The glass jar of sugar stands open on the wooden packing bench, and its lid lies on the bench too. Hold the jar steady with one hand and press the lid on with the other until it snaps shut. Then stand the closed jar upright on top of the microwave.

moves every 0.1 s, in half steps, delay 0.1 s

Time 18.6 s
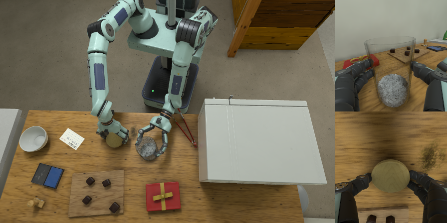C568 R419761316497597476599500487090t500441677i515553678m485554678e417673419 L468745298453518413412500547092t500559677i515445678m485445678e516655399

R500480500 L500488510
R500458500 L497476522
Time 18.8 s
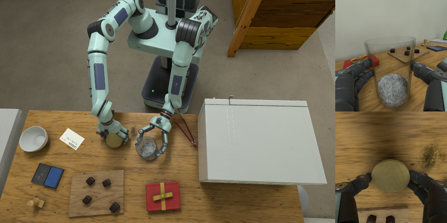C568 R419761316497597477599500487090t500441677i515553678m485554678e418673419 L468745298453518413412500547092t500559677i515445678m485445678e516655399

R503430503500498500500 L492474543498504502500
R507410504500496500500 L490484561500508502500e506474518
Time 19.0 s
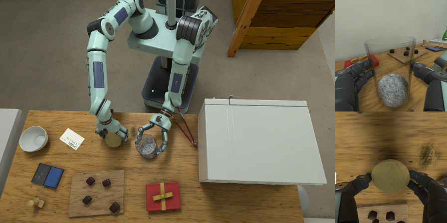C568 R419756316497597476599500487090t500441677i515553678m485554678e418671419 L468742301453518413412500548092t500559677i515445678m485445678e517653400

R514398503500494500500 L489492567500510500500
R522396503500492500500 L488494563500510500500
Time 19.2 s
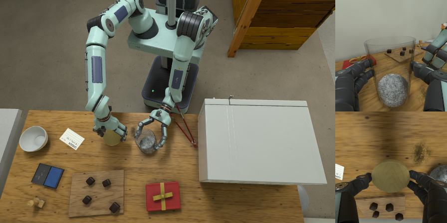C568 R420745316498597476599500489090t500441677i515553678m485554678e419668421 L467741308450518415414500550092t500559677i515445678m485445678e518650402

R526396504500492500500 L491498555500510502500
R532398505500492500500 L493502548500508502500
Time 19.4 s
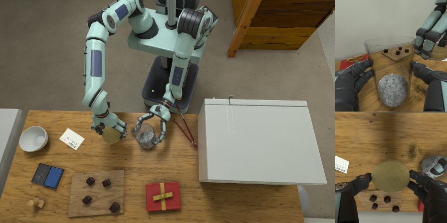C568 R423734316498597476600500492090t500441677i515553678m485554678e421665422 L465741315447518417415500553092t500559677i515445678m485445678e518648404

R548408507500492500500 L496508536
R565420511500492500500 L494512527498502500500e488506499
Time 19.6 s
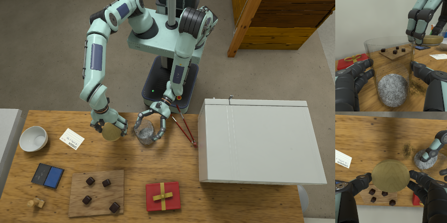C568 R426724317499597476600500495090t500441677i515553678m485554678e424663422 L465742319445518418417500555092t500559677i515445678m485445678e519647404

R581444513502492502500 L496514516
R595468514502492500500 L498510508
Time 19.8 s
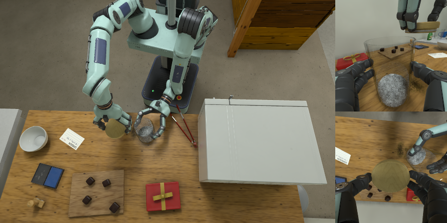C568 R434716318500597476600500498090t500441677i515553678m485554678e428661423 L464744322445517418417500556092t500559677i515445678m485445678e518647404

R601492515500492500500 L500506502
R597504514500492500500
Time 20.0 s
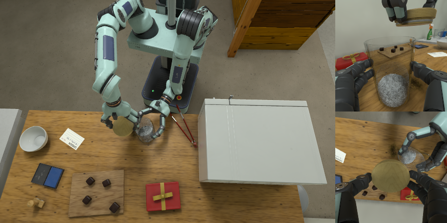C568 R444713319500597476600500501090t500441677i515553678m485554678e433659423 L464745322445517418417500556092t500559677i515445678m485445678e517648403

R585510513500494500500
R570518510 L502500500
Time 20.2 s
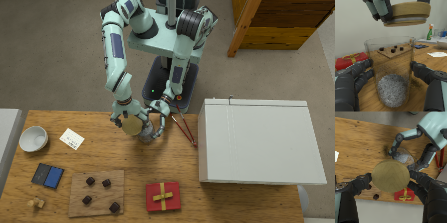C568 R455714321501597476600500504090t500441677i515553678m485554678e437657424 L464745322445517418417500556092t500559677i515445678m485445678e517649403

R543520508
R523520505
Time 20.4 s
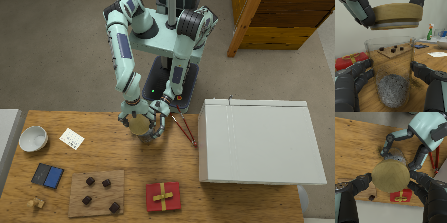C568 R461716322501597476600501505090t500441677i515553678m485554678e440656425 L464745322445517418417500556092t500559677i515445678m485445678e517649403

R510512502
hold
